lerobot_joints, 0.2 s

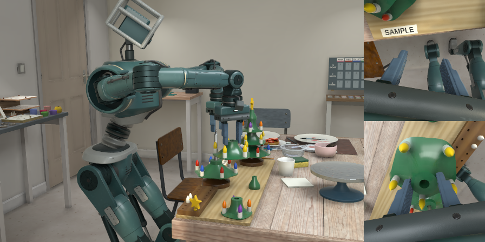R joints 105 41 -104 92 -79 86 -83, 501 -205 219, 0 1 -100, -75 -66 -1, 40. L joints 100 51 -100 126 94 -84 55, 356 173 184, 0 0 -100, -33 -94 0, 55. Torso joints 371. Base. Camera 787 -1558 535, -32 93 -18, 95 32 -2
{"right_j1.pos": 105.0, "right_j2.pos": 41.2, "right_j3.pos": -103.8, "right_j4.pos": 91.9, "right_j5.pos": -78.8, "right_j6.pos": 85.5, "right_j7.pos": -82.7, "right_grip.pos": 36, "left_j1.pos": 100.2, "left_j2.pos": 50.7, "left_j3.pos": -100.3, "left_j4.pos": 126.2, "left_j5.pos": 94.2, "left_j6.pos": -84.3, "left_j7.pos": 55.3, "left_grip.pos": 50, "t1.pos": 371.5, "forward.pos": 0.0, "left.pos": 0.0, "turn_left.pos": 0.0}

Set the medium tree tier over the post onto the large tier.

{"right_j1.pos": 108.9, "right_j2.pos": 39.6, "right_j3.pos": -101.5, "right_j4.pos": 93.3, "right_j5.pos": -75.5, "right_j6.pos": 89.6, "right_j7.pos": -78.0, "right_grip.pos": 31, "left_j1.pos": 100.2, "left_j2.pos": 50.8, "left_j3.pos": -100.3, "left_j4.pos": 126.2, "left_j5.pos": 94.2, "left_j6.pos": -84.3, "left_j7.pos": 55.3, "left_grip.pos": 50, "t1.pos": 371.4, "forward.pos": 0.0, "left.pos": 0.0, "turn_left.pos": 0.0}
